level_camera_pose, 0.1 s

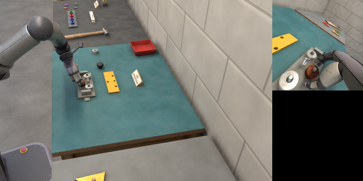R -259 791 1124, 32 95 8, 26 0 -97, 49, tips 13 8 105, 20 70 105, 5 70 105, -9 34 55. Base. Camera 830, 1 60 80, 100 -1 0
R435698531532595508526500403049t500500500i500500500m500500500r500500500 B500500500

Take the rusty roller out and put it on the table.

R435701531532595508526500403041t500507500i500496500m500496500r500500499
